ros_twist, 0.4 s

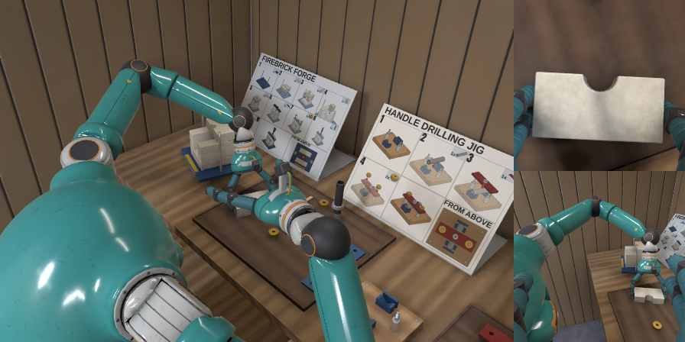R 301 -92 363, 1 99 -14, 100 -2 -1, 126, tips 0 -75 146, 12 74 147, -12 74 147. L 493 212 33, -7 -37 -93, -98 20 -1, 112, tips 0 64 146, 12 -65 147, -12 -64 147. Base. Camera -75 -728 895, 43 70 -57, 85 -53 0

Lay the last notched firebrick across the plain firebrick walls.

right_twist: {linear: {x: 0.000, y: 0.000, z: 0.000}, angular: {x: 0.00, y: 0.00, z: 0.00}}
right_gripper: {position: 0.126}
right_thumb: {thumb_x: 0.000, thumb_y: 0.000, thumb_z: 0.000}
right_index: {index_x: 0.000, index_y: 0.000, index_z: 0.000}
right_middle: {middle_x: 0.000, middle_y: 0.000, middle_z: 0.000}
left_twist: {linear: {x: 0.001, y: 0.000, z: 0.011}, angular: {x: 0.00, y: 0.00, z: 0.00}}
left_gripper: {position: 0.093}
left_thumb: {thumb_x: 0.000, thumb_y: -0.066, thumb_z: -0.003}
left_index: {index_x: 0.000, index_y: 0.058, index_z: 0.001}
left_middle: {middle_x: 0.000, middle_y: 0.058, middle_z: 0.001}
cmd_vel: {linear: {x: 0.000, y: 0.000}, angular: {z: 0.000}}
